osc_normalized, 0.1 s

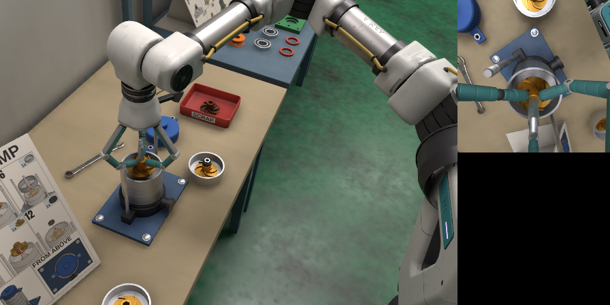R 601 -111 895, 0 0 -100, -40 91 0, 17, tips 0 -14 166, 12 7 166, -14 8 166. Base. Camera 328 430 1573, 12 -69 -71, -95 -29 12

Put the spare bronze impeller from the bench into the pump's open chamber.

[0.000, 0.000, -0.014, 0.000, 0.000, 0.000, 0.98, 0.000, 0.000, 0.000, 0.000, 0.000, 0.000, 0.000, 0.000, 0.000, 0.000, 0.000, 0.000]
